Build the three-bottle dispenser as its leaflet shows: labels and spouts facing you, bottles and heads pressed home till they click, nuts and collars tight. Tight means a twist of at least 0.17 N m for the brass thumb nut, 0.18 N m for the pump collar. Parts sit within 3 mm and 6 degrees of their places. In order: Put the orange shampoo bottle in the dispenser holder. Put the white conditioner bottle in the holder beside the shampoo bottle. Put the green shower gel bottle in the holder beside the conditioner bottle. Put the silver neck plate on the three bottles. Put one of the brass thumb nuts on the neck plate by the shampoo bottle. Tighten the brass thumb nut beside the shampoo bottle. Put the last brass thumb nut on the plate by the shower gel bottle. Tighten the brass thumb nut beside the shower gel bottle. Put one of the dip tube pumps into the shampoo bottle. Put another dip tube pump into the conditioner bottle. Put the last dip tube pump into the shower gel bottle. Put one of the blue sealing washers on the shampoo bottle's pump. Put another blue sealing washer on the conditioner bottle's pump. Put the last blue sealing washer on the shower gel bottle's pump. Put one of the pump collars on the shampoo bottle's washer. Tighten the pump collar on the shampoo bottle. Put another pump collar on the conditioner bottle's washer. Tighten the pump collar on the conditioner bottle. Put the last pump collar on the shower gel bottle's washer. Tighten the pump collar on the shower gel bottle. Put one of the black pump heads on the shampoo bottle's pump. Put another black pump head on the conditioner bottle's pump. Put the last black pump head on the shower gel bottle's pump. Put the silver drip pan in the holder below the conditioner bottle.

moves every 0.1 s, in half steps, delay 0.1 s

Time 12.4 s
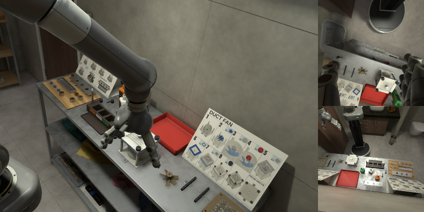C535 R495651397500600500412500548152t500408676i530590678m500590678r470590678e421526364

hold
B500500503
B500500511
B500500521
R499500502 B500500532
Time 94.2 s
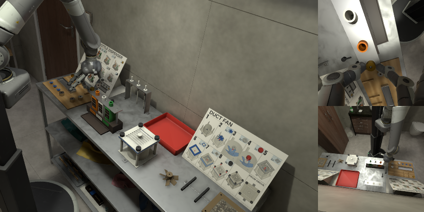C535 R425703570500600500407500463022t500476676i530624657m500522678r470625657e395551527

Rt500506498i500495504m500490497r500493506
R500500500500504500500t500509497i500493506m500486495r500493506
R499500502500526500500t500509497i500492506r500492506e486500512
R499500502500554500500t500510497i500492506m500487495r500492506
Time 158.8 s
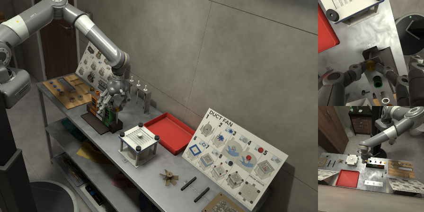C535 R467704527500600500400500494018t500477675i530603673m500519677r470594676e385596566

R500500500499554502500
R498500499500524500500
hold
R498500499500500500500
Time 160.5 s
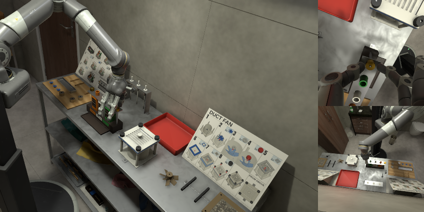C535 R467703527500600500474500403030t500472676i530616665m500526678r470612666e391579556

R500500500500390500500i500508493
R501498498499390502500
R503498500499392502500i500505496r500505496
R502500501502392501500i500505496
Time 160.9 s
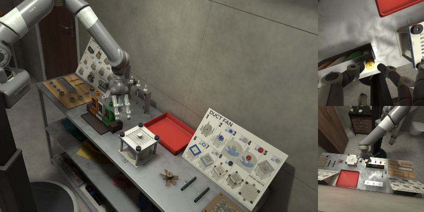C535 R468703527500600499564500423031t500472676i530623659m500526678r470623658e395570547

R499500502502390501500
R500498500500390500500i500501499
R500498500500392500500i500501499
R499500502500392500500
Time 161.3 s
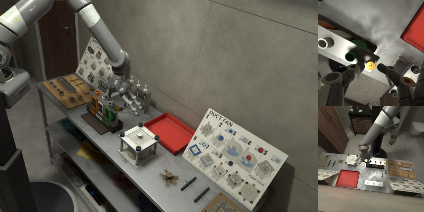C535 R468703527500600500599500487031t500472676i530623658m500526678r470624657e400562536

R500500503500390500500
R500498500502390501500
R500498500502392501500
R500500500500392500500e516488461
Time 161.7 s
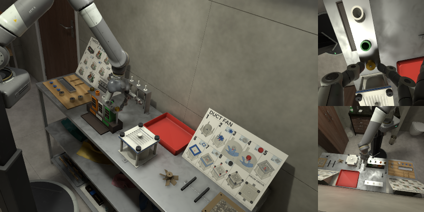C535 R468703527500600500568500574031t500472676i530623658m500526678r470624657e405557525

R499500502500392500500
R497500500500392500500
R498500499500394500500
R498502499500408500500
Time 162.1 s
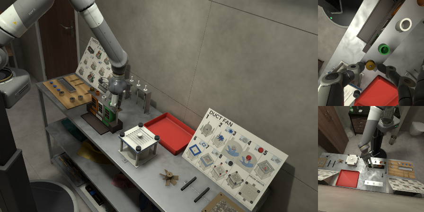C535 R467703527500600500501500600031t500472676i530623658m500526678r470624657e409555516

R500504500500430500500
R500504500500462500500
R499502502500488500500
hold
